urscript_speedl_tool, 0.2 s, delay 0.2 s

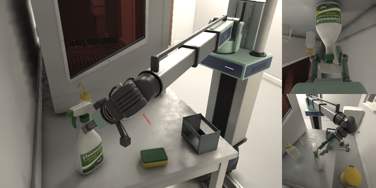R -157 443 594, -56 69 46, -63 0 -78, 41. Camera 646, 0 48 88, 100 0 0

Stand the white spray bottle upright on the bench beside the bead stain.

speedl(in_tool([-0.028, 0.000, 0.027, 0.00, 0.00, 0.00]), a=5)
rq_move(146)
